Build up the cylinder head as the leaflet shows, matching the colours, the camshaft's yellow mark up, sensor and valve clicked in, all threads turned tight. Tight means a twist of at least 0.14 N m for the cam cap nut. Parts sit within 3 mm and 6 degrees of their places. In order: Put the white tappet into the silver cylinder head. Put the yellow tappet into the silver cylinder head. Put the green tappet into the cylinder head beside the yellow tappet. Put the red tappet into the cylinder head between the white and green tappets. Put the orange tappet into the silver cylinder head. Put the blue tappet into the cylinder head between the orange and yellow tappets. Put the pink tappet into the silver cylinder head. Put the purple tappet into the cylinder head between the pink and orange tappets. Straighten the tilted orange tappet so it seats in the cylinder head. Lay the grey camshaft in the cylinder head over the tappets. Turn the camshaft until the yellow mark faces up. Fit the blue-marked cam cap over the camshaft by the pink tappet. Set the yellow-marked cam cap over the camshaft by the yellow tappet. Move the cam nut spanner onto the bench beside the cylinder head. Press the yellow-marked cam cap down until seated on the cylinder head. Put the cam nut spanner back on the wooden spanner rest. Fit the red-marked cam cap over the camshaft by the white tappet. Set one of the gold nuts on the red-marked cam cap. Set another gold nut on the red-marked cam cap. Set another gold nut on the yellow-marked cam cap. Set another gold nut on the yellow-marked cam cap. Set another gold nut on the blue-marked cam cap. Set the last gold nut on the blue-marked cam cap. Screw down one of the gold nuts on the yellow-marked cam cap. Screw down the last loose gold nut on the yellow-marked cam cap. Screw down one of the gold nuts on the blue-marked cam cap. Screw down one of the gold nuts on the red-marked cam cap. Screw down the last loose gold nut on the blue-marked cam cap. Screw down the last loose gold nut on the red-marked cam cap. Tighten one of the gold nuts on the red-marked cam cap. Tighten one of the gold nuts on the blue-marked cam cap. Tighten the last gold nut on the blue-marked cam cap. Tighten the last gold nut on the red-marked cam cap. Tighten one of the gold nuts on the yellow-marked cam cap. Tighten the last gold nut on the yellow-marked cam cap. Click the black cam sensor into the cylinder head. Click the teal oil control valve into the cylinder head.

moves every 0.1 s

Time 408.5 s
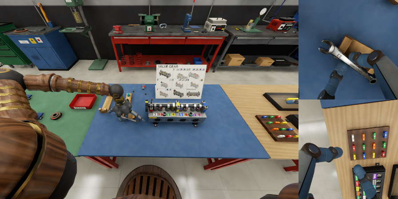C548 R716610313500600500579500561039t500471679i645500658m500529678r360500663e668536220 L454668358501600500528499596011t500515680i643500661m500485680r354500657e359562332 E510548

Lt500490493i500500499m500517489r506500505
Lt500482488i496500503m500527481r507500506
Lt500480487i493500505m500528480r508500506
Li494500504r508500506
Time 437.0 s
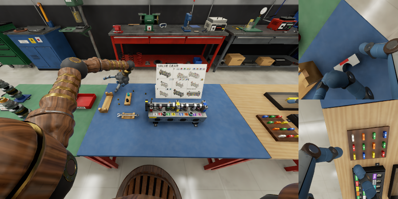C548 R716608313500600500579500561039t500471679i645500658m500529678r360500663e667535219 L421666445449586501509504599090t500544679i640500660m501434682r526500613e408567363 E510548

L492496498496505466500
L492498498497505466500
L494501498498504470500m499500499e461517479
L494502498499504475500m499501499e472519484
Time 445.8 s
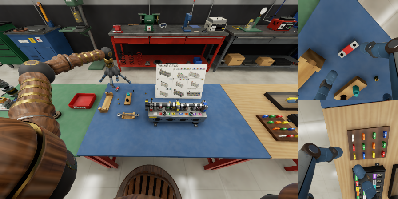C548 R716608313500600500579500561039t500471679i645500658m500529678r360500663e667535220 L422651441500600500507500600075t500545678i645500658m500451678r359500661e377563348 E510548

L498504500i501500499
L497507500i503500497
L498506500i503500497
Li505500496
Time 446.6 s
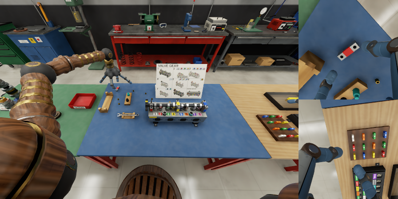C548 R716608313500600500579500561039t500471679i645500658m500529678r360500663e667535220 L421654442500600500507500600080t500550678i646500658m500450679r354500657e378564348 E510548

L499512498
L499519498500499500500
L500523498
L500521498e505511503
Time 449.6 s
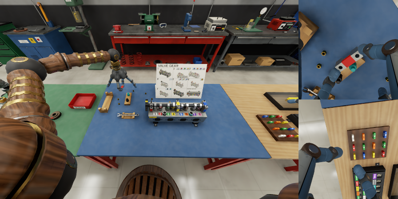C548 R716608313500600500579500561039t500471679i645500658m500529678r360500663e667535220 L442646423500600501504499600060t500541679i626500673m500461679r378500673e373556344 E510548

L540472460498498500500e506482502
L541471460499498499500r505500503e508481503
L541471459499498499500e510481504
L541472459499497499500e512482505
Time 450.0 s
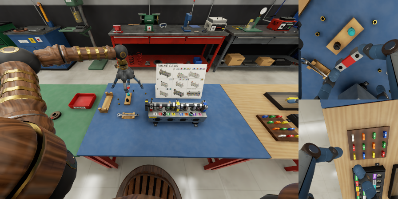C548 R716608313500600500579500561039t500471679i645500658m500529678r360500663e667535220 L460634405499600501500499600060t500541679i626500673m500461679r383500677e375547345 E510548

L541473459e516482507
L542474459498498499500e519483509
L542475458498497499500e521484510
L543477458e524484511
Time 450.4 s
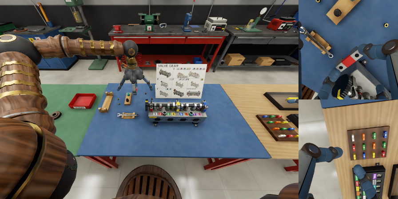C548 R716608313500600500579500561039t500471679i645500658m500529678r360500663e667535220 L478623388500600500496500600059t500541679i626500673m500461679r384500677e382538347 E510548

L543480458499498500500e526486512
L542484459e530487513
L540490461499499499500e531490513
L534499467499499499500
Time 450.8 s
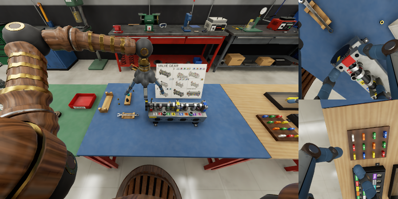C548 R716608313500600500579500561039t500471679i645500658m500529678r360500663e667535220 L496616370499600500494500600059t500541679i627500673m500461679r384500677e394531352 E510548

L526507475
L514512486
L505513494
L500508498
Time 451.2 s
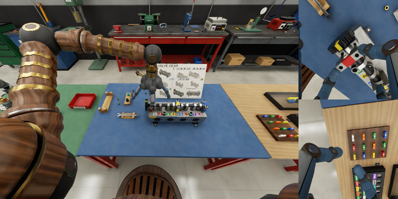C548 R715608313500600500579500561039t500471679i645500658m500529678r360500663e667535220 L504620363500600500493500600059t500541679i627500673m500461679r384500677e400534356 E510548

hold
hold
hold
hold
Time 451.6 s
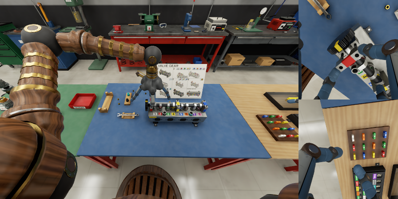C548 R716608313500600500579500561039t500471679i645500658m500529678r360500663e667535220 L504621363500600499493501600059t500541679i627500673m500461679r384500677e401534356 E510548

L499503499500502500500
L498506499501505500500e502503502
L498511499e501504502
L499515499500501499500e503507503
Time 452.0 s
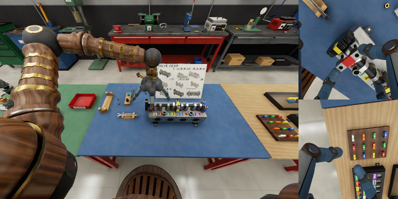C548 R716608313500600500579500561039t500471679i645500658m500529678r360500663e667535220 L504624363500600500498500600059t500541679i627500673m500461679r384500677e401535356 E510548

L499515499e503510504
L499512499
L499509499
L499507499
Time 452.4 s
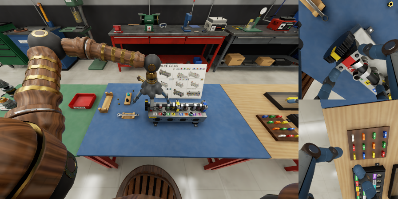C548 R716608313500600500579500561039t500471679i645500658m500529678r360500663e667535220 L504630363500600500498500600059t500541679i627500673m500461679r384500677e401539357 E510548

L499504499
hold
hold
hold
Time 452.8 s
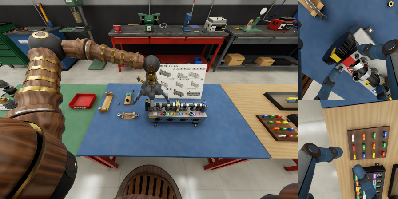C548 R716608313500600500579500561039t500471679i645500658m500529678r360500663e667535220 L504631363502600500498500600059t500541679i627500673m500461679r384500677e401540357 E510548

Lt500497499i501500499m500504499
L498499499t500501500i501500500m499500500r501500500
L498498499i501500500m500499500r501500500
L499497499t500502500m500498500r501500500
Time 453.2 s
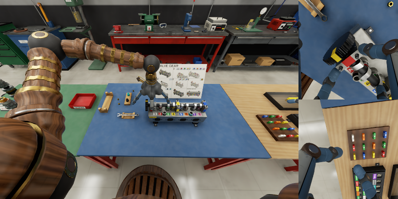C548 R716608313500600500579500561039t500471679i645500658m500529678r360500663e667535220 L504631363501600500498500600062t500542679i626500673m500460679r383500676e400539357 E510548

L499494499t500502500m500498500r500500501
L499492499t500503500m500497500
L499489499t500505500i508500494m500493500r488500494
L499487499i507500495r483500490
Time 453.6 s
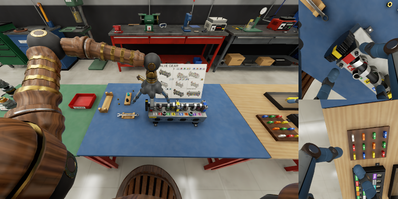C548 R716608313500600500579500561039t500471679i645500658m500529678r360500663e667535220 L504628363501600500498500600069t500545679i627500673m500457679r381500676e401538357 E510548

L498490499i514500490r483500490
Li512500491r484500489e503497500
Li509500493r487500490
Li510500491r490500492
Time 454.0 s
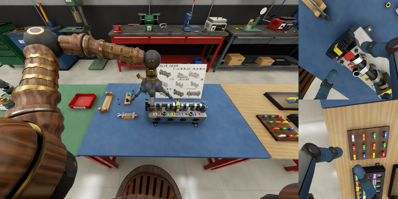C548 R716608313500600500579500561039t500471679i645500658m500529678r360500663e667535220 L504625363500600500498500600076t500548679i636500666m500452679r360500663e400536356 E510548

Li505500496
L499500499t500509503m500491503
Lt500529506i505500496m500471505
Lt500550502i508500493m500452502
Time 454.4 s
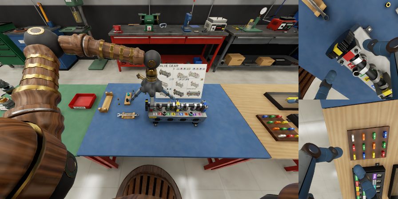C548 R716608313500600500579500561039t500471679i645500658m500529678r360500663e667535220 L504625363500600500498500600098t500559683i639500664m500442682r354500658e401536356 E510548

Lt500550497i505500496m500449497
Lt500531495i505500496m500465495
Lt500515496
Lt500505498m500494498
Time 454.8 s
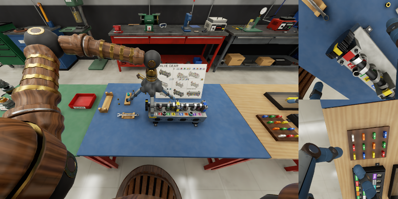C548 R716608313500600500579500561039t500471679i645500658m500529678r360500663e667535220 L504625363500600500498500600195t500608680i644500659m500392680r354500658e401536356 E510548

Li502500498
Lt500500499
Rt500499500m500500501r495500496 Lt500499500
Rt500488504m500512504 Li503500497
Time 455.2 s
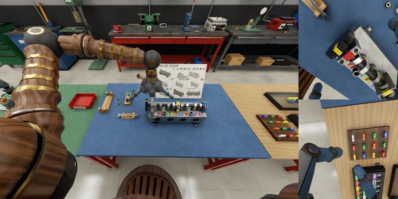C548 R716608313500600500579500561039t500471679i645500658m500530679r360500662e667535220 L504625363500600500498500600195t500610679i644500660m500390679r354500658e401536356 E510548

Rt500463508m500537508r495500496
Rt500438504m500563504r497500497
Rt500439497m500566496r498500498
Rt500457492m500546492
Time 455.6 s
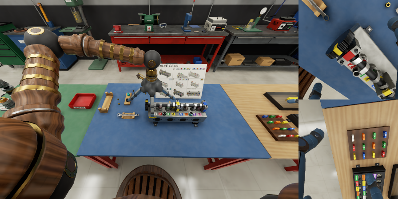C548 R716608313500600500579500561156t500411685i645500658m500587685r355500659e667535220 L504625363500600500498500600195t500609679i644500660m500390679r354500658e401536356 E510548

Rt500477493
Rt500490497
Rm500503499
hold
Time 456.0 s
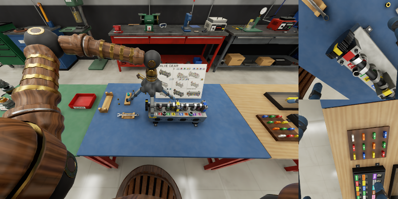C548 R716608313500600500579500561195t500388679i645500658m500609679r355500658e667535220 L504625363500600500498500600195t500609679i644500660m500390679r354500658e401536356 E510548

Rt500502500 Lt500498500i502500498m500502500
L499496500t500492500m500507500
L498493500500499500500t500488500m500511500
L497491501500498500500t500489500m500511500
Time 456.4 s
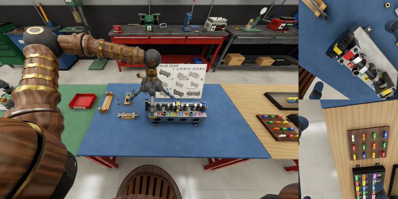C548 R716608313500600500579500561195t500390679i645500658m500610679r355500658e667535220 L504624363500600500497500600184t500601679i643500661m500398679r354500658e400536356 E510548

L497490503500497500500t500492500m500510500
L495489507500495500500t500495500m500510500
L492489511500493500500t500496500m500510500e497492496
L489491515500490500500t500495500m500510500
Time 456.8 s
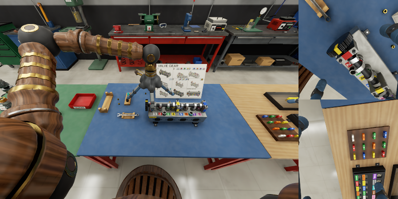C548 R716608313500600500579500561195t500390679i645500658m500610679r355500658e667535220 L502620366500600500490500599162t500592679i643500661m500411679r354500658e399533355 E510548

L487493518500488500500t500493500m500510500
L486497522500486500500t500492500m500510500
L484500526500484500500t500492500m500511500
L484505528500482500500t500493500m500511500e497501499
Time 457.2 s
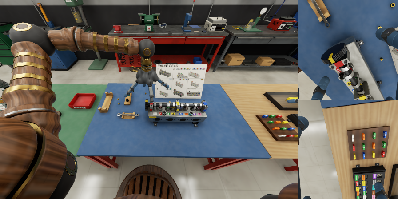C548 R716608313500600500579500561195t500390679i645500658m500610679r355500658e667535220 L496618376500600499469501595141t500583679i643500661m500423679r354500658e395533353 E510548

L485508529501480500500t500493500m500511500e500501500
L487510529501479500500t500492500m500511500e500503501
L488512529501478500500t500492500m500512500
L489514530501478500500t500492500m500512500
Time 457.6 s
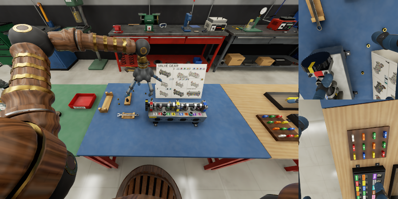C548 R716608313500600500579500561195t500390679i645500658m500610679r355500658e667535220 L491623389500600499440501580118t500574679i643500661m500436679r354500658e394534353 E510548

L491516529501478500500t500490500m500513500
L493517529501478500500t500488500m500513500e511509508
L495518529501478500500t500488500m500513496e512508508
L496519528501478500500t500487499m500513490e513512509
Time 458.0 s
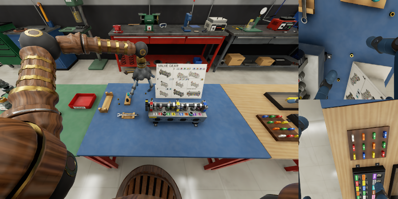C548 R716608313500600500579500561195t500390679i645500658m500610679r355500658e667535220 L488630403500600499417500556089t500560679i643500661m500452679r354500658e397538355 E510548

L498521527501480500500t500487499m500512488e514515510
L499522526501482500500t500487497m500511488e516516511
L500523524501483500500t500489493m500512492e517517511
L502523523501485500500t500490490m500511496e517518510
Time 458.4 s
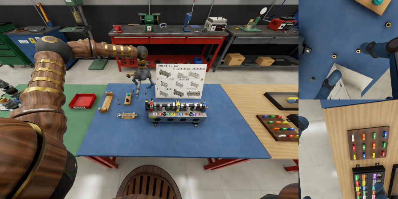C548 R716608313500600500579500561195t500390679i645500658m500610679r355500658e667535219 L488641415500600499404500529057t500544676i643500661m500467664r354500658e403545359 E510548

L503524520501487500500t500488488m500510499e518519510
L503523517501490500500t500488491m500505500e515518508
L502522513501494500500t500491495m500504500e512517506
L501520510501497500500t500494498e511515505
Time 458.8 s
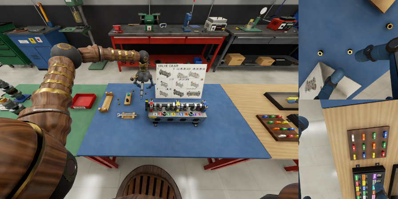C548 R716608313500600500579500561195t500390679i645500658m500610679r355500658e667535219 L490651423500600499401500514033t500529663i643500661m500476663r354500658e409552362 E510548

L501520506t500496500e509515504
L501516504t500496500e507513503
L500512501t500495500e506511503
L500510500t500498498m500503498e505508502
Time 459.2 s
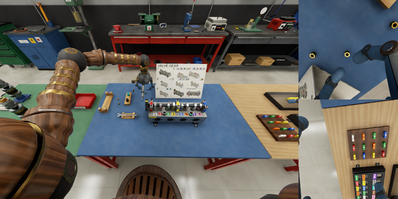C548 R716608313500600500579500561195t500390679i645500658m500610679r355500658e667535219 L490659425499600499401500513027t500524663i643500661m500478663r354500658e411557364 E510548

L499509499t500499500m500501500e505506502
L499506499t500499500i505500496
hold
Li503500497
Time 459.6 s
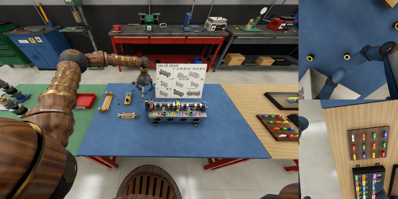C548 R716608313500600500579500561195t500390679i645500658m500610679r355500658e667535219 L491661425500600500401500513024t500522663i645500658m500479663r354500658e412558364 E510548

hold
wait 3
L499498499
hold
hold
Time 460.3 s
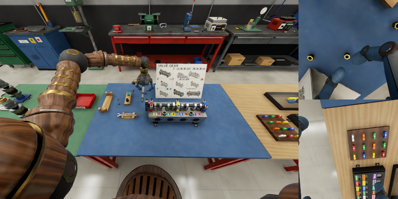C548 R716608313500600500579500561195t500390679i645500658m500610679r355500658e667535219 L491661425500600500401500513023t500522663i646500657m500479663r354500658e412558364 E510548

hold
L500503499500496499500
L500506499500492499500
L501508499500487500500
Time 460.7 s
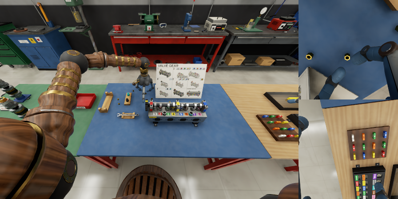C548 R716608313500600500579500561195t500390679i645500658m500610679r355500658e667535219 L491663425500600500400500505023t500522663i646500657m500479663r354500658e412559364 E510548

L502509499500483500500
L502514499500484500500e508507502
L500517500501487500500
L499516500501492500500
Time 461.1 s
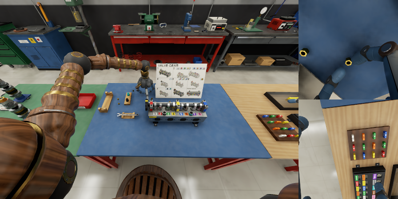C548 R716607313500600500579500561195t500390679i645500658m500610679r355500658e667535219 L492669425500600500402500483023t500522663i646500657m500479663r354500658e414561365 E510548

L499512499
L499507499500500499500
hold
hold
